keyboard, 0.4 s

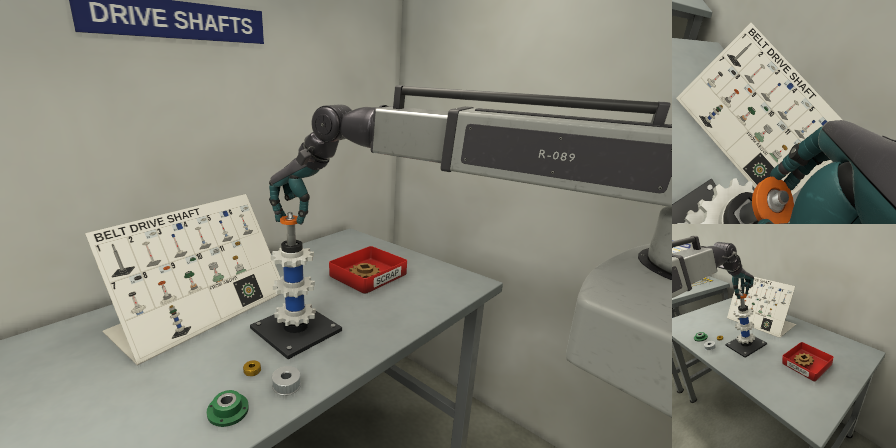R -107 271 835, 1 100 1, -87 0 50, 36, tips 16 18 122, 25 68 123, 7 69 123, -8 28 65, -17 31 56. Base. Camera 560, 0 33 94, 100 1 0

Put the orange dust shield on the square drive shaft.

> f25 x15
